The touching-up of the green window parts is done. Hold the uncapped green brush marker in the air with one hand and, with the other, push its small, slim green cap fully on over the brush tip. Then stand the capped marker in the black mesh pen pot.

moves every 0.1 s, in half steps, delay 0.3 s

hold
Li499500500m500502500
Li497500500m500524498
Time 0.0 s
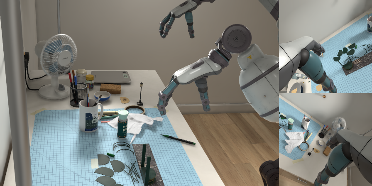C524 R554612663500600501402500481119t521486652i530630654m506630655e661553751 L543621491500600500598500519119t521513652i530370654m506370654e646638449

Li494500500m500554482
Li493500499m502565454
Lm503546449
Lm502519465
hold
Lm500502492
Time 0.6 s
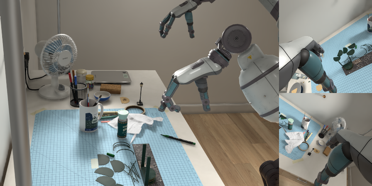C524 R554612663500600501402500481119t521486652i530630654m506630655e661553751 L543621491500600500598500519094t521514652i524372654m506426633e646638449

Lm500501494
Ri499500500m500498500
Ri497500500m500476498
Ri494500500m501446482
Ri493500499m502434454
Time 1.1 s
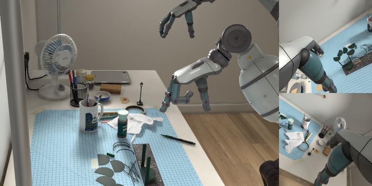C524 R554612663500600501402500481119t521486652i530630654m506630655e661553751 L543621491500600500598500519083t521514652i522374654m508446594e646638449

Rm502454449
Rm502481465
Rm501495486
Rm500498492
Rm500500494
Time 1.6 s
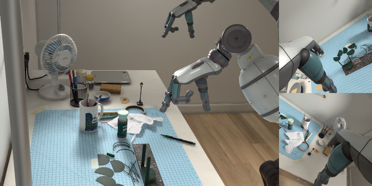C524 R554612663500600501402500481086t521486652i522626654m507559612e661553751 L543621491500600500598500519083t521514652i522374654m508446593e646638449

Rm500500496
hold
R500500502
R501502504
R501502506498500500500e505506503
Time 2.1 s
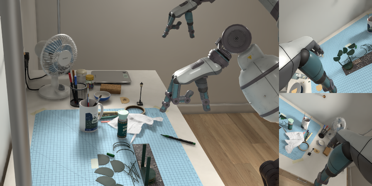C524 R554612663500600501402500481083t521486652i522626654m508554593e661553751 L543621491500600500598500519083t521514652i522374654m508446593e646638449

R500502508e507504504
R502502511498500500500e507506504
R502504511e509508506
R502504511498500500500e509510506
R501506513496502499500e511510507
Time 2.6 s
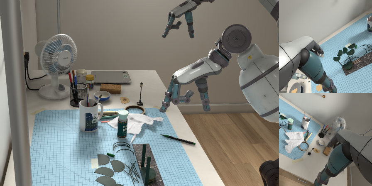C524 R554612665500600500402500481083t521486652i522626654m508554593e662554752 L543621491500600500598500519083t521514652i522374654m508446593e646638449

R501506515e511512507
R501508515496500499500e512514509
R503508515e512516509
R503508515496500499500e512518509
R503510513496500499500e512518509
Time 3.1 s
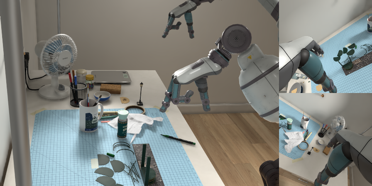C524 R555613668500600497402500482083t521486652i522626654m508554593e664557753 L543621491500600500598500519083t521514652i522374654m508446593e646638449

R501510513494500499500e512520509
R501512513494498499500e512520509
R501512513494498499500e510524509
R502512511494498501500e510526509
R500516508494498501500e508526508
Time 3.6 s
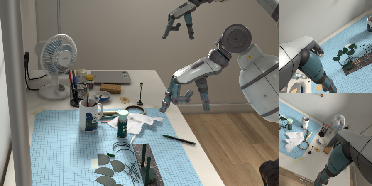C524 R555616671501600492402499481083t521486652i522626654m508554593e668563756 L543621491500600500598500519083t521514652i522374654m508446593e646638449

R500516508494498499500e505528507
R501518506494496499500e505530507
R500518502492496500500e505534507
R500518500492496500500e503536507
R499518496492496500500e499538506
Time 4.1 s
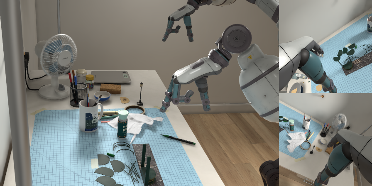C524 R555620674502599486402499479083t521486652i522626654m508554593e671571759 L543621491500600500598500519083t521514652i522374654m508446593e646638449

R497520493492494500500e495534503
R496520489492492498500e495534505
R497520487492492500500e493534503
R495518485492492500500e491534502
R496518481492492500500e489534502
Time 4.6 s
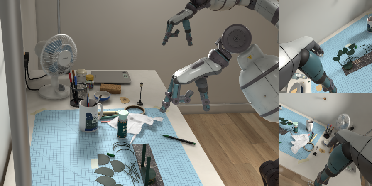C524 R555625672502598479403497475083t521486652i522626654m508554593e671579760 L543621491500600500598500519083t521514652i522374654m508446593e646638449

R495518476494492501500e484536500
R494518472494490501500e482532498
R493518470494490501500e480526498
R493518468493490503500e477526495
R493514466493488503500e477526495
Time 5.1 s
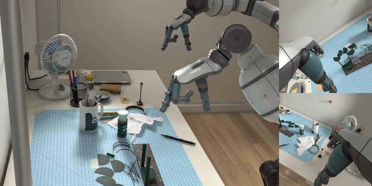C524 R554630667504596472406494467083t521486652i522626654m508554593e668588760 L543621491499600500598500519083t521514652i522374654m508446593e646638449

R494514464493488503500e472528496
R492512461493488503500e471524493
R493512457495488503500e469516491 Le500498500
R491508457495486503500e467510492
R492508453495484503500e460510487
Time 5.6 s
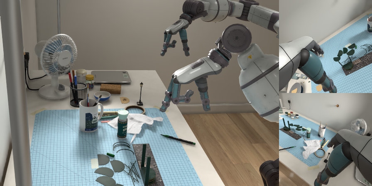C524 R552634658506594467410491458083t521486652i522626654m508554593e662595759 L543621491499600500598500519083t521514652i522374654m508446593e646638449

R492504445497484503500e456508486
R492504445497484503500e456508484
R492506453499486504500e464502488
R495506458499486504500e468496489
R495502458499486506500e466494486
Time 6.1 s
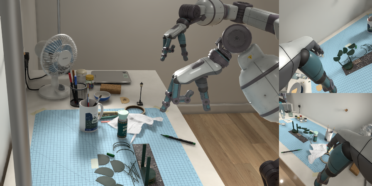C524 R550636646508593465416487447083t521486652i522625654m508554593e653599756 L543621491500600500598500519083t521514652i522374654m508446593e646638449

R495502460501488506500e470498487
R495502460501488504500e468492487
R496502462501488504500e470486487
R495498466501488504500e472486488
R497498469503488505500e471482485
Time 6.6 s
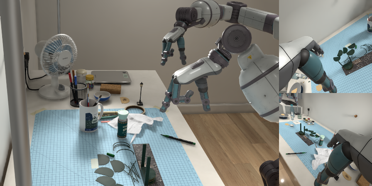C524 R549637635508594466424484437083t521486652i522626654m508554593e644599752 L543621491499600500598501519083t521514652i522374654m508446593e646638449

R497498469505488505500e469480483
R496498470505490505500e471480483
R497500475503490505500e476478486
R497500477503490505500e480478489
R496496481505492505500e478474487
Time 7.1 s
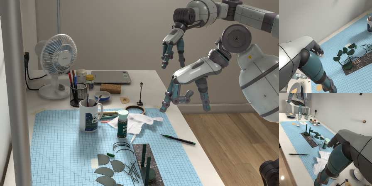C524 R548636626507595470432483429083t521486652i522626654m508554593e635595748 L543621491499600500598501519083t521514652i522374654m508446593e646638449

R496496483505492505500e480476489
R495498485505492505500e482476488 Le502498498
R497500487505494503500e483476486
R496498489505494503500e485474486
R496498491505494505500e487474487
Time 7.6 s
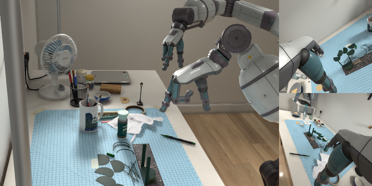C524 R547636620505596474439483423083t521486652i522625654m508554593e630588745 L543621491499600500598500519083t521514652i522374654m508446593e646638449

R495498493505494505500e490474490
R497496493505496505500
R497496495505496503500e494476492
R497496497505496503500
R495496497505496503500e494478492
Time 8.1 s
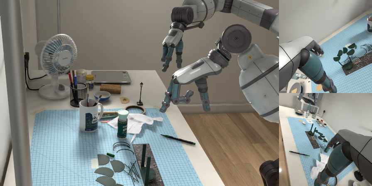C524 R545636618503598479444484419083t521486652i522625654m508554593e626581742 L543622491500600500598500519083t521514652i522374654m508446593e646638449

R496498499503496503500e495480493
R496496499503498503500e499480496
R496498501503498503500e499482496
Re499484496
R498498500502498500500
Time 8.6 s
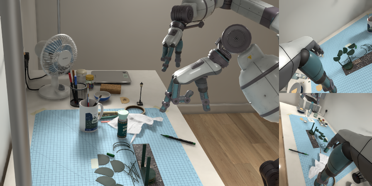C524 R544635617500599483447486416083t521486652i522625654m508554593e624576740 L543621491500600500598500519083t521514652i522374654m508446593e646638449

R498498500502500502500
R498500500502500502500
R500500502502500500500
hold
hold
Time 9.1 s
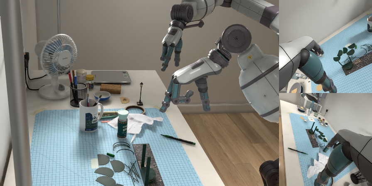C524 R544635617499599485449487415083t521486652i522625654m508554593e624573739 L543621491500600500598500519083t521514652i522374654m508446593e646638449

hold
R488506489500498500500t500503501i499496501 L503502513500496498500t500497501i499504501
R476512478500496498500t500506501i500493500e468512478 L507506530501494496500t500494501i500507500
R463520465501496496500t500509501i500491500e453510465 L508512547501490494500t500491501i500509500e487486503
R454524457501494496500t500510500i500491499e445502455 L508518557501486494500t500490500i500509499e489468493
R450526448t500511500i500491500e439498445 L511522562503482495500t500490500i500509500e487460493
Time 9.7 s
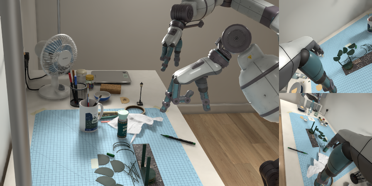C524 R543635617499599486449487415082t521487652i522624655m508554593e623573738 L543621492500600500598500520082t521513652i522376655m508446593e646638449

R449528443502496498500t500511500i500490500e438500439 L512526566503480495500t500489500i500510500e484460496
R448528441502496500500t500511500i500490495e439502435 L509532568503480495500t500489500i500510495e482462500
R448530439502496500500t500509499i501490489e441504433 L507538567503478495500t500490499i501510489e479464503
R448530439502496500500t500510494i502491485e446506432 L506542565503478497500t500490494i502509485e476466507
R451528438502498500500t502511486i503491486e448508431 L504542562502478498500t502489486i503509486e475466509
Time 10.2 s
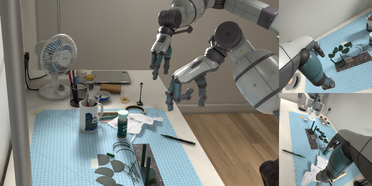C524 R530642603503599488453490412055t522505653i522606655m508554593e605574721 L546627509505600503594494535055t522496653i522394655m508446593e641629449

R453526438502498500500t502511482i502491492e450510429 L505546561502478498500t502489482i502509492e472466514
R453524436t501508486i501491496e453510428 L505548559502478498500t501492486i501509496e472468516
R453528436502500500500t500507493 L506550557500476498500t500493493e469468520
R451528436503500503500t500508498i501495500 L506550557500476500500t500492498i501505500e466468525
R453526434503500503500t500508500i500495500 L504552556500478500500t500492500i500505500e463466528
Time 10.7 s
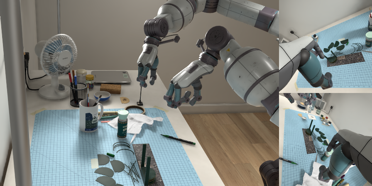C524 R517649587505599490456493411028t524523637i525589636m508554593e590576702 L548639526507600506584491553029t524477637i525411636m508446593e634620452

R455528435503500503500t500506500 L506554557500478500500t500494500e462468530
R455528436503500503500t500502500i500498500 L506552557500478502500t500498500i500502500e459466538
R453528436503500503500t500501500 L506552555498478502500t500499500e458466542
R455532436503500503500t500502500 L507554553498480502500t500498500e456466548
R455532435503500505500t501503498i501495498m500500499 L506554555498480502500t501497498i501505498m500500499e456466551
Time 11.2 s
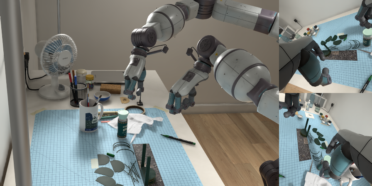C524 R505656571505600492456495410014t524533633i526581635m508554593e582580685 L549652540506600507572491569015t524467633i526419635m508446593e626613458

R457536437503502505500t501500500i500499500m500501500 L508554555498478502500t501500500i500501500m500499500e454466557
R458540439505502505500t500501500i500501500m500501500 L508552555496478501500t500499500i500499500e452464565
R461544444505500505500t500500501m500500501 L508554555496478501500t500500501e453466571
R463550446505500505500 L508554553495480503500e457472572
R464558451505502505500 L510554554495480503500e457470581
